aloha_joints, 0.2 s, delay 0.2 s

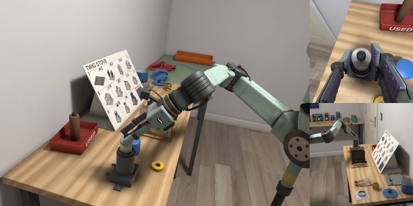R joints 73 103 -72 127 -109 76 67, 753 -61 155, 70 -8 -71, -12 -99 -1, 35. Torso joints 591. Camera 752 477 514, -11 -90 -41, -99 8 10
[1.277, 1.796, -1.260, 2.217, -1.908, 1.325, 1.170, 0.29, 0.591]

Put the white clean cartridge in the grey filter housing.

[1.279, 1.775, -1.297, 2.237, -1.949, 1.312, 1.187, 0.25, 0.591]
